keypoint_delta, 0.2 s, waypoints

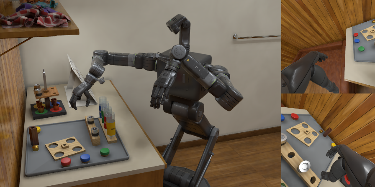R -324 701 1516, -4 100 5, -84 -1 -54, 54, tips 15 13 124, 24 81 125, 7 82 126, -10 40 66, -21 39 60. L 95 530 1216, 0 100 0, 59 -1 81, 96, tips 15 12 123, 21 -106 124, 4 -106 125, -13 -107 122, -28 -104 102. Base. Camera 1665, 1 38 93, 100 -1 0

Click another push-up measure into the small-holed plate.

R538513482507500499507502483t500499501i500501500m500500500r500500499l500500500 L500500500 B500500500
